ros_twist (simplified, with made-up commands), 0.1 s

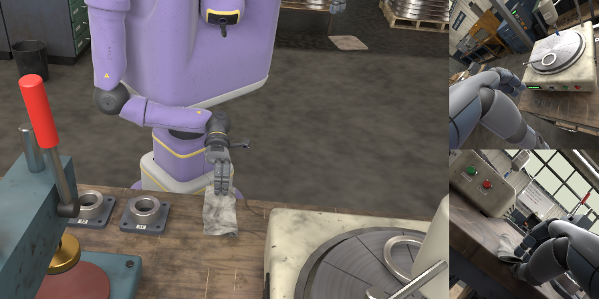R 406 -201 21, 48 -43 -77, 56 -52 64, 9, tips 17 27 106, 26 51 107, 7 51 107. L 476 -45 477, -1 0 -100, -100 0 1, 83, tips 17 11 104, 26 -92 107, 7 -92 107. Camera 1016 -769 718, -60 56 -57, 65 76 6

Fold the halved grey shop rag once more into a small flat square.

right_twist: {linear: {x: -0.009, y: 0.010, z: -0.005}, angular: {x: 0.00, y: 0.00, z: 0.00}}
right_gripper: {position: 0.000}
right_thumb: {thumb_x: 0.000, thumb_y: 0.013, thumb_z: 0.000}
right_index: {index_x: 0.000, index_y: -0.015, index_z: 0.000}
right_middle: {middle_x: 0.000, middle_y: -0.015, middle_z: 0.000}
left_twist: {linear: {x: 0.000, y: 0.000, z: 0.000}, angular: {x: 0.00, y: 0.00, z: 0.00}}
left_gripper: {position: 0.083}
left_thumb: {thumb_x: 0.000, thumb_y: 0.000, thumb_z: 0.000}
left_index: {index_x: 0.000, index_y: 0.000, index_z: 0.000}
left_middle: {middle_x: 0.000, middle_y: 0.000, middle_z: 0.000}
